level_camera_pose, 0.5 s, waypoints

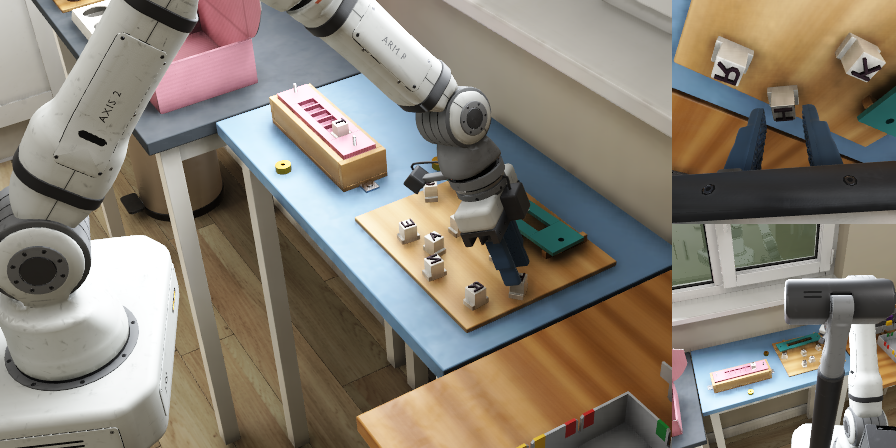R 155 827 1005, 32 94 -14, 39 1 92, 30. Camera 877, -5 59 80, 100 9 0
R539707501532594486539501592030

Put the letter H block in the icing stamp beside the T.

R540711501533593486538501592030
